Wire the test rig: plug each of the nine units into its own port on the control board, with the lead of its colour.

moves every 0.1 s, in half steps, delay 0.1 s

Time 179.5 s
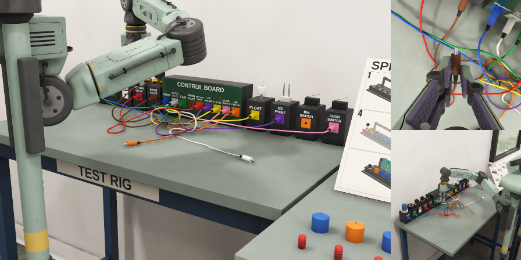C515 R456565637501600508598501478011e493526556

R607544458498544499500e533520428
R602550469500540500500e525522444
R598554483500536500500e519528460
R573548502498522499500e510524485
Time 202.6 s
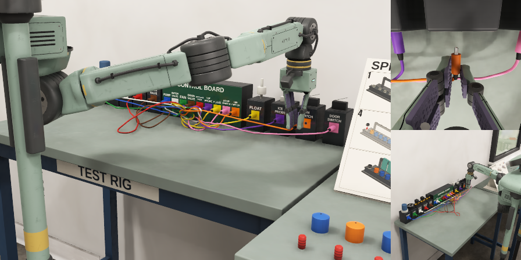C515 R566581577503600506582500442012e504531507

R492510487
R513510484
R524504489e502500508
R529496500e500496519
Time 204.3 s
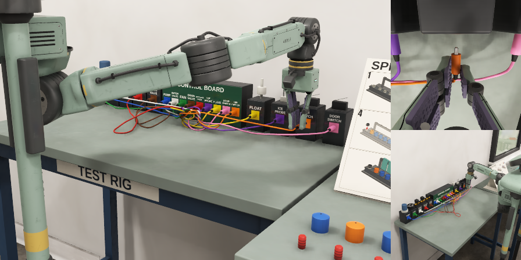C515 R569581576503600506582501443012e505532509

R512502515
R512502518
R512502515
R512500515
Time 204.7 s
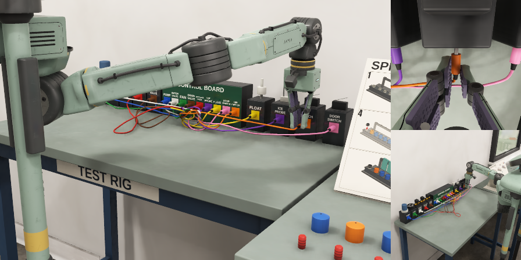C515 R571581579503600506582501443012e505532513

R513500516
R514500519
R515502522
R513502520
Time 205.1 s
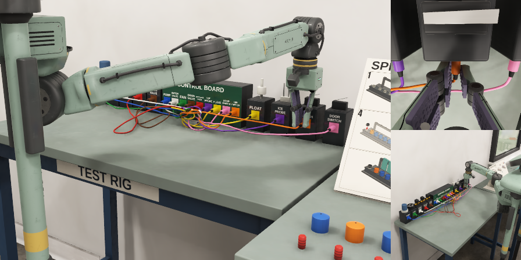C515 R572581581502600504582501443012e505533518

hold
hold
R504502508
R503502502
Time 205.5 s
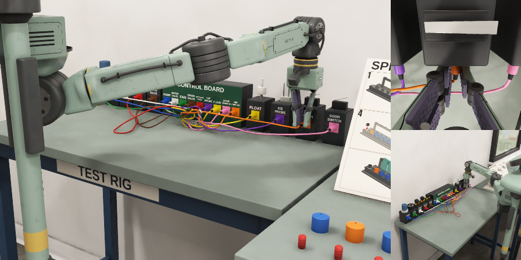C515 R573581582502600504582501443012e505533521

R502502501
R500502500
hold
hold
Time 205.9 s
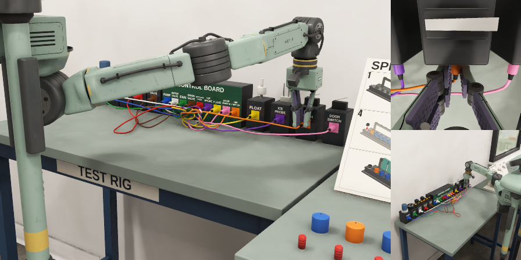C515 R573581582503600506582500443012e505533518

R500502500501498498510
hold
hold
hold
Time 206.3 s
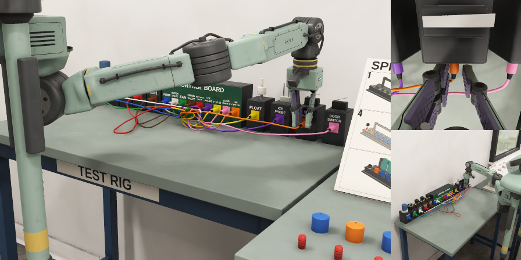C515 R573581582504600506582500443022e505533517

hold
hold
hold
hold
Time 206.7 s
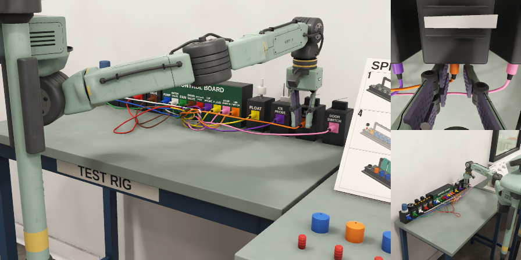C515 R573581582504600506582500443021e505533517

R498484499e498484503
R497464498
R496438495
R494424494
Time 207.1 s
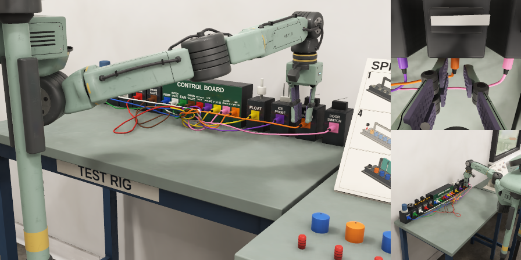C515 R572576582504600506583500444022e505531517

R496422492
R496434492
R498462496
R500488500
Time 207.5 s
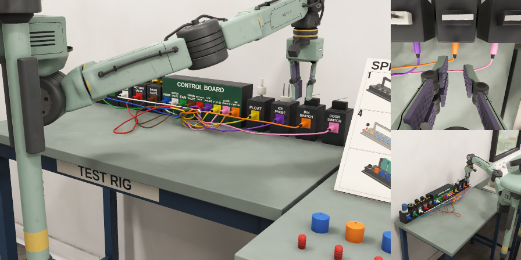C515 R572560580504600506583500444022e503524520

hold
R500500500
R497500498500500500540
R481496490501500498540e495488461
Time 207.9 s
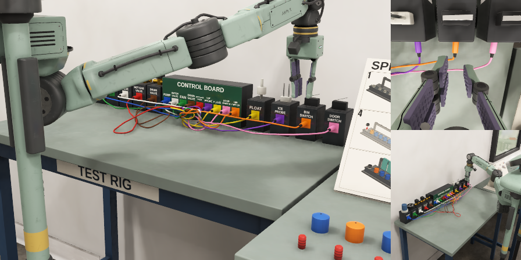C515 R571560580504600506583500444022e502524521

R462492477505500496540e492482421
R436488463509500494540e484482382
R417484452512500493540e470482363
R402482445514500493540e460490361
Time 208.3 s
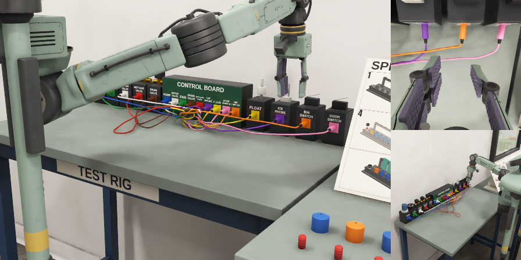C515 R561558574508599510583499444046e501520504

R394480442514500493540e458516367
R392480438514500493540
R394480440514500493540
R395480441514500493540e434516397
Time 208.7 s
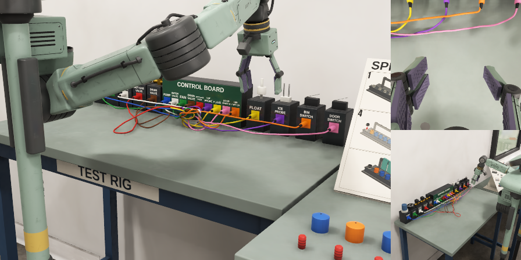C515 R538554561516596521582499443082e491522474

R400480444513500494534e430518406
R417484455511500495500e442518428
R440490468507498497500e458516451
R469496482
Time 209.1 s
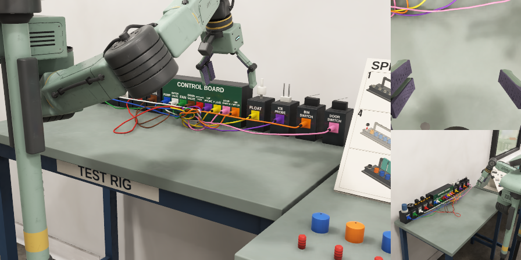C515 R519550550522593530582499443117e477525454

R490500493502500501500
hold
hold
hold
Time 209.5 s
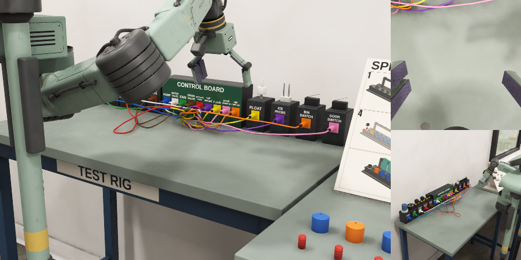C515 R516550548522593531582499443120e474527450

hold
hold
hold
hold
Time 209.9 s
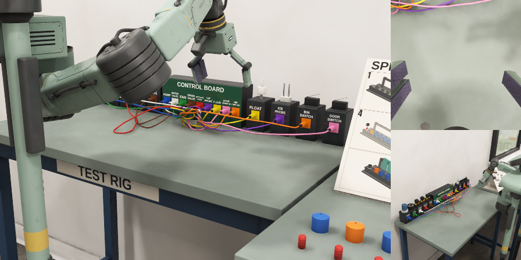C515 R516550548522593531582500443120e474527451

hold
hold
hold
hold
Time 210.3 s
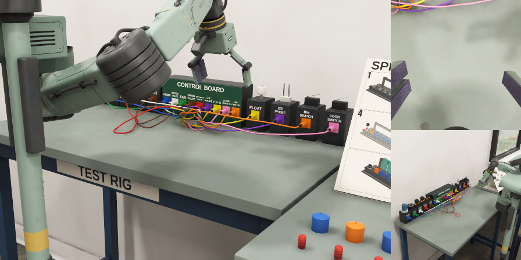C515 R516550548522593531582500443120e474527451

done
